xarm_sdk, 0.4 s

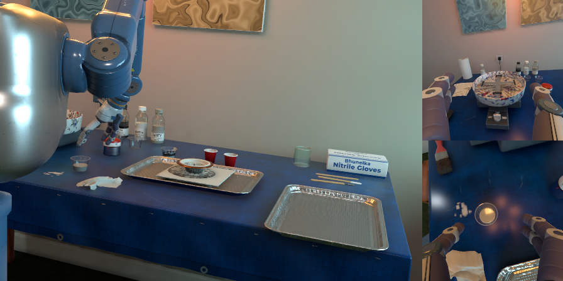R 573 -149 101, 27 43 -86, 81 -58 -3, 100, tips 0 -59 146, 12 58 146, -12 58 146. L 626 230 288, 95 -30 -7, -31 -94 -16, 126, tips 0 75 145, 12 -74 147, -12 -74 147. Camera -878 -318 414, 97 -14 -20, -12 -99 8
right.set_servo_cartesian([572.9, -148.6, 100.5, -177.8, -30.5, 53.5])
right.set_gripper_position(672)
right.move_thumb(0.0, -59.0, 145.7)
right.move_index(11.5, 57.8, 146.4)
right.move_middle(-11.5, 57.8, 146.4)
left.set_servo_cartesian([625.5, 230.3, 288.3, -112.8, -80.0, -84.9])
left.set_gripper_position(850)
left.move_thumb(0.0, 75.1, 145.5)
left.move_index(11.5, -74.1, 146.5)
left.move_middle(-11.5, -74.1, 146.5)

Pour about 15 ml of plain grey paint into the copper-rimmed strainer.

right.set_servo_cartesian([564.6, -130.4, 86.7, -180.0, -24.6, 53.5])
right.move_thumb(0.0, -58.6, 145.6)
right.move_index(11.5, 58.5, 146.3)
right.move_middle(-11.5, 58.5, 146.3)
left.set_servo_cartesian([625.4, 229.9, 288.4, -112.7, -80.1, -85.1])
